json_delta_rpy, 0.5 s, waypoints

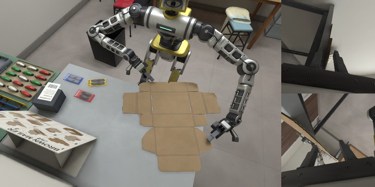R 309 16 798, 14 85 -51, -63 -32 -71, 60. L 549 436 801, 88 -47 0, 0 0 100, 30. Base. Camera 957 233 1630, -51 -23 -83, -44 90 2

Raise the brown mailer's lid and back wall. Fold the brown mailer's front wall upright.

{"right": {"position": {"x": 55.1, "y": 42.1, "z": 36.0}, "grip": 0.18}, "left": {"position": {"x": 17.1, "y": -8.5, "z": 0.0}, "rotation": {"roll": 0.0, "pitch": 0.0, "yaw": 0.1}, "grip": 0.00}, "base": {"forward": 0.0, "left": 0.1, "turn_left": 0.0}}
